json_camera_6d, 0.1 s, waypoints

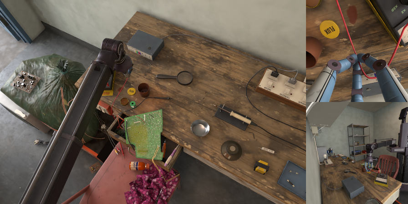R -125 -146 1207, 15 29 95, -24 -92 32, 0, tips 0 -6 148, 6 3 149, -6 3 150. Camera 1059, -10 -46 -88
{"arm": {"position": [-0.125, -0.146, 1.207], "rotation": [-0.958, 0.277, 0.070, -0.242, -0.917, 0.317], "gripper": 0.000, "thumb": [0.000, -0.006, 0.148], "index": [0.006, 0.003, 0.149], "middle": [-0.006, 0.003, 0.150]}}

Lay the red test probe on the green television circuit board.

{"arm": {"position": [-0.123, -0.140, 1.220], "rotation": [-0.961, 0.268, 0.066, -0.232, -0.915, 0.331], "gripper": 0.000, "thumb": [0.000, 0.006, 0.143], "index": [-0.007, -0.004, 0.141], "middle": [0.009, -0.005, 0.141]}}
